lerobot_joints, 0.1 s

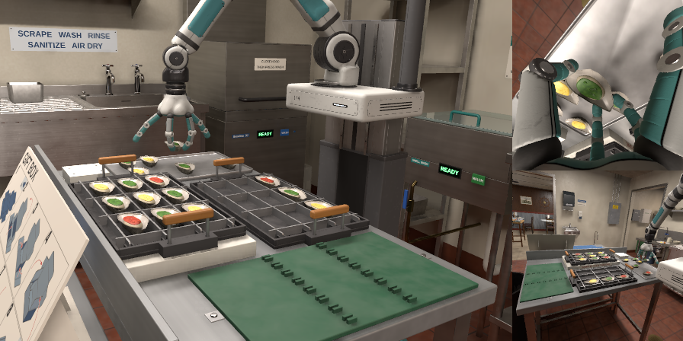R joints 23 33 112 0 35 -102, 514 -195 65, 0 0 -100, 20 98 0, 63, tips 0 -58 147, 111 -36 129, 19 26 148, -17 22 148, -111 -36 130. Torso joints 769. Base. Camera 1187 1079 377, -59 -77 -26, -80 60 3
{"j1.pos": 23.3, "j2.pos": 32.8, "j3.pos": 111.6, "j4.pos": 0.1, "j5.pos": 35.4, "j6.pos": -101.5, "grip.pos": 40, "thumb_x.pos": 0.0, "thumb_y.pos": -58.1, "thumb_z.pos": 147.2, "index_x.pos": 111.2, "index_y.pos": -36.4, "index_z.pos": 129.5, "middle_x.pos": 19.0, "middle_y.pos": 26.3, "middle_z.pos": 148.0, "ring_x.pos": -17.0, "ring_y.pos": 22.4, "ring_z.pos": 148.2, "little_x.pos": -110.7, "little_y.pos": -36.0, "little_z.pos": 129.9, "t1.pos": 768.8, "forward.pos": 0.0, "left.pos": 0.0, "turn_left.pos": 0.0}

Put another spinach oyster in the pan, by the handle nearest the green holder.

{"j1.pos": 16.6, "j2.pos": 27.1, "j3.pos": 115.6, "j4.pos": -1.1, "j5.pos": 37.2, "j6.pos": -93.9, "grip.pos": 30, "thumb_x.pos": 0.0, "thumb_y.pos": -50.3, "thumb_z.pos": 146.5, "index_x.pos": 111.5, "index_y.pos": -36.6, "index_z.pos": 129.1, "middle_x.pos": 13.3, "middle_y.pos": 19.5, "middle_z.pos": 145.1, "ring_x.pos": -12.0, "ring_y.pos": 16.8, "ring_z.pos": 145.7, "little_x.pos": -111.5, "little_y.pos": -36.3, "little_z.pos": 129.1, "t1.pos": 768.7, "forward.pos": 0.0, "left.pos": 0.1, "turn_left.pos": 0.0}
